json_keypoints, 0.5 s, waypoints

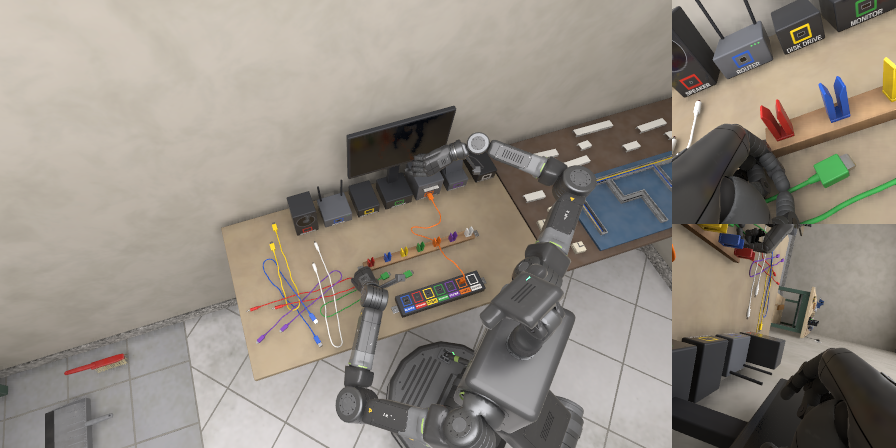R 513 -466 228, 85 -7 -53, 9 100 0, 29, tips 15 17 124, 15 78 126, 6 43 74, -10 40 66, -21 39 60. L 458 -104 -4, -12 -21 -97, -87 50 0, 0, tips 18 -37 107, 19 -52 108, 6 -44 74, -10 -40 66, -21 -39 60. Base. Camera 223 415 1461, 28 -39 -88, -85 -53 -4
{"right": {"points": [412.0, -457.8, 291.4, 511.3, -490.6, 227.7, 515.5, -441.9, 227.9], "thumb": [14.6, 16.6, 124.1], "index": [14.9, 77.6, 125.6], "middle": [6.1, 43.4, 74.0], "ring": [-10.0, 40.0, 66.1], "little": [-21.3, 39.3, 59.9]}, "left": {"points": [472.8, -78.7, 112.7, 449.7, -98.8, -3.8, 467.0, -108.8, -3.8], "thumb": [17.6, -37.2, 106.7], "index": [19.4, -51.6, 108.5], "middle": [6.4, -43.7, 73.8], "ring": [-9.6, -39.8, 65.8], "little": [-21.3, -39.2, 59.5]}, "base": [0.0, 0.0, 0.000]}

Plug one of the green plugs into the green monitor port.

{"right": {"points": [412.1, -458.0, 291.1, 511.5, -490.8, 227.5, 515.6, -442.2, 227.6], "thumb": [15.0, 17.3, 124.1], "index": [15.1, 76.8, 124.9], "middle": [6.2, 43.4, 73.8], "ring": [-9.7, 39.9, 65.7], "little": [-21.0, 38.8, 59.7]}, "left": {"points": [472.8, -78.9, 112.2, 449.4, -98.8, -4.3, 467.2, -109.1, -4.3], "thumb": [18.5, -46.2, 101.6], "index": [21.1, -42.3, 102.4], "middle": [6.4, -43.7, 70.8], "ring": [-9.6, -39.7, 62.8], "little": [-20.3, -39.2, 56.5]}, "base": [0.0, 0.3, 0.000]}
